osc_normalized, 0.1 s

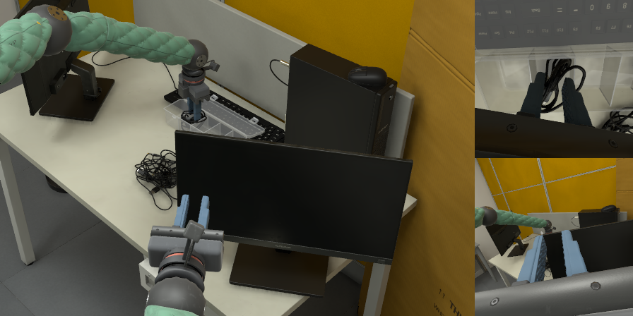R 587 129 555, 10 99 4, 99 -10 0, 22. L 539 1054 63, 0 0 -100, 51 -86 -1, 23. Camera 638 -735 1373, 1 77 -64, 100 -1 1

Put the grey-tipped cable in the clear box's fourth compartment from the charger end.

[0.000, 0.000, 0.000, 0.000, 0.000, 0.000, 0.60, 0.009, -0.006, 0.020, 0.021, 0.022, 0.048, 0.42]
